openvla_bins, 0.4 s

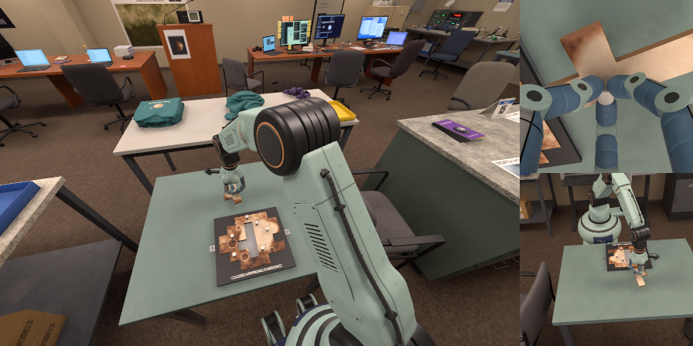R -111 76 753, -1 70 71, 51 -61 60, 6, tips 0 -11 145, 9 4 146, -10 6 145. Base. Camera 663, 0 -70 -71

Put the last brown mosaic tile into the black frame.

135 136 110 128 130 130 12 128 128 128 128 128 128 128 128 128 128 128 128
